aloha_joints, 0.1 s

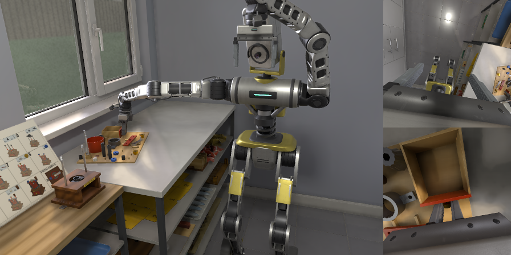R joints 94 68 109 52 80 68 -49, 42 -787 27, 4 -13 -99, -94 -33 0, 17. L joints 147 -3 -116 42 -32 115 -134, 404 14 485, 0 0 -100, 0 -100 0, 110. Torso joints 359. Base. Camera 1422 205 624, -87 -36 -33, -37 93 -3
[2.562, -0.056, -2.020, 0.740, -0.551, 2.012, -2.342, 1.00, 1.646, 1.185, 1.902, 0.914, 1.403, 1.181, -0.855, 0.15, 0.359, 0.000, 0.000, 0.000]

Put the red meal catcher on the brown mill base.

[2.562, -0.054, -2.020, 0.742, -0.551, 2.011, -2.342, 1.00, 1.678, 1.166, 1.834, 0.938, 1.424, 1.214, -0.862, 0.00, 0.359, 0.000, 0.000, 0.000]
